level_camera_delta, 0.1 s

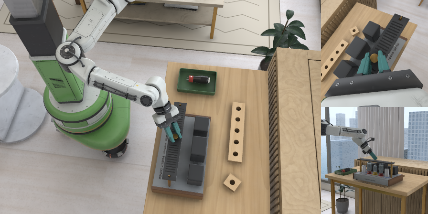R 17 1230 551, 34 76 -55, -85 0 -52, 23. Base. Camera 1427, -3 87 49, 100 3 0

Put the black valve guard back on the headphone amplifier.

R499502500500500500533 B500500500
